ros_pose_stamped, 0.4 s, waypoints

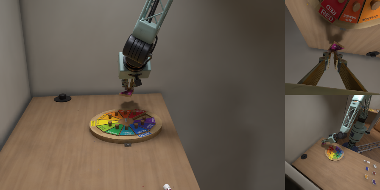R 840 214 97, 55 -53 -65, 70 71 2, 13. Base. Camera -56 1311 577, 56 -75 -35, -80 -60 0
pose: {position: {x: 0.8398, y: 0.2140, z: 0.0970}, orientation: {x: 0.348, y: 0.838, z: -0.151, w: 0.393}}
gripper: {position: 0.0129}
base: {forward: 0.0000, left: 0.0000, turn_left: 0.000}

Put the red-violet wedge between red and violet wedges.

pose: {position: {x: 0.8093, y: 0.2309, z: 0.0980}, orientation: {x: 0.149, y: 0.901, z: -0.055, w: 0.405}}
gripper: {position: 0.0002}
base: {forward: 0.0001, left: 0.0000, turn_left: 0.000}
